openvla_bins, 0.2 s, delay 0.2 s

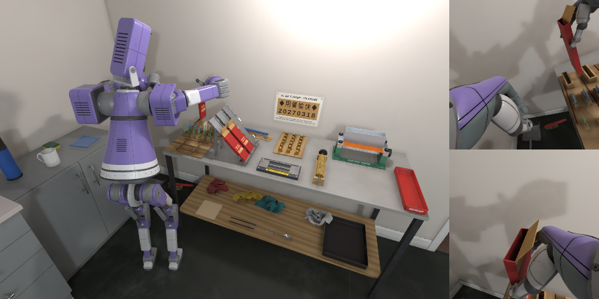R -173 -380 1786, -52 57 64, 40 -50 77, 72, tips 15 4 125, 23 91 125, 6 91 125, -10 41 58. L -411 -312 1650, 1 84 54, -4 54 -84, 5, tips 15 -32 124, 16 -61 125, 6 -44 74, -10 -40 66. Base. Camera 881, -1 -84 -54

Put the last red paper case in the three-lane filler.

166 136 112 121 137 114 152 128 128 128 128 128 128 128 128 128 128 128 128 128 128 128 128 128 128 15 128 128 128 128 128 128 128 128 128 128 128 128 128 128 128
